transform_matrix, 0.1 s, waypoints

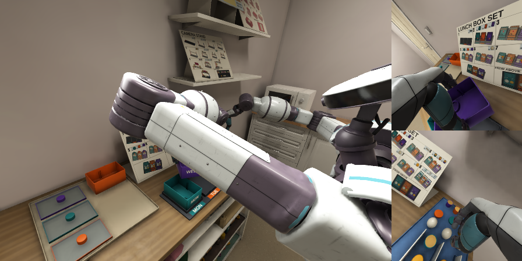R 751 -391 153, -1 0 -100, 100 5 -1, 17, tips 22 39 153, 34 77 154, 9 77 154. L 672 23 156, 0 -1 -100, -51 -86 1, 94, tips 22 -1 154, 34 -116 155, 10 -115 155. Base. Camera 178 552 628, 60 -69 -41, -73 -68 7
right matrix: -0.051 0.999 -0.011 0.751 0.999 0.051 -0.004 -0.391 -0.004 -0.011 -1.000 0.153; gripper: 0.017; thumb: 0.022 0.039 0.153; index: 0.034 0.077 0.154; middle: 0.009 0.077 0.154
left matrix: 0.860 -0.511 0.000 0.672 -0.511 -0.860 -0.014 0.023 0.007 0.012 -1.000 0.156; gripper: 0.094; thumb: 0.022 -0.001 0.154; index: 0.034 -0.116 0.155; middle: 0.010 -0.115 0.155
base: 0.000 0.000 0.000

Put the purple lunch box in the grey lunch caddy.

right matrix: -0.051 0.999 -0.010 0.751 0.999 0.051 -0.003 -0.391 -0.002 -0.010 -1.000 0.154; thumb: 0.022 0.040 0.153; index: 0.033 0.077 0.155; middle: 0.009 0.077 0.155
left matrix: 0.967 -0.253 -0.007 0.646 -0.253 -0.967 -0.009 -0.061 -0.004 0.010 -1.000 0.148; gripper: 0.079; thumb: 0.022 -0.024 0.155; index: 0.033 -0.105 0.156; middle: 0.009 -0.104 0.154
